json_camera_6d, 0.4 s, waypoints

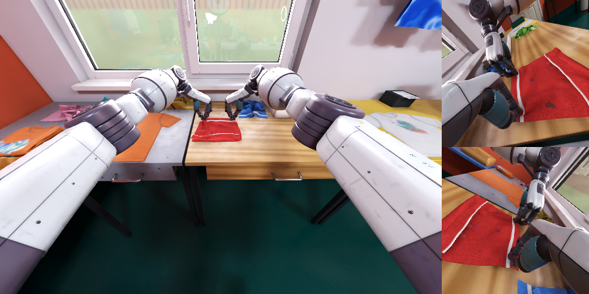R 68 -175 855, -3 75 66, -98 -16 14, 0, tips 21 51 153, 33 60 154, 7 58 154. L -97 -173 855, 3 74 67, -97 18 -16, 0, tips 15 -50 151, 27 -60 154, 5 -61 153. Base. Head 0 42. Camera 1221, 0 -74 -67
{"right": {"position": [0.068, -0.175, 0.855], "rotation": [-0.215, 0.645, -0.733, -0.976, -0.164, 0.142], "gripper": 0.000, "thumb": [0.021, 0.051, 0.153], "index": [0.033, 0.060, 0.154], "middle": [0.007, 0.058, 0.154]}, "left": {"position": [-0.097, -0.173, 0.855], "rotation": [0.236, 0.649, -0.724, -0.972, 0.177, -0.157], "gripper": 0.000, "thumb": [0.015, -0.050, 0.151], "index": [0.027, -0.060, 0.154], "middle": [0.005, -0.061, 0.153]}, "base": [0.000, 0.000, 0.000], "head": [0.001, 0.732]}

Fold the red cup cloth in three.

{"right": {"position": [0.066, -0.179, 0.851], "rotation": [-0.237, 0.641, -0.730, -0.971, -0.179, 0.159], "gripper": 0.033, "thumb": [0.021, 0.029, 0.153], "index": [0.031, 0.084, 0.154], "middle": [0.006, 0.083, 0.154]}, "left": {"position": [-0.099, -0.176, 0.855], "rotation": [0.235, 0.651, -0.722, -0.968, 0.222, -0.116], "gripper": 0.000, "thumb": [0.023, -0.070, 0.144], "index": [0.029, -0.046, 0.148], "middle": [0.006, -0.055, 0.151]}, "base": [0.000, 0.000, 0.000], "head": [-0.005, 0.735]}
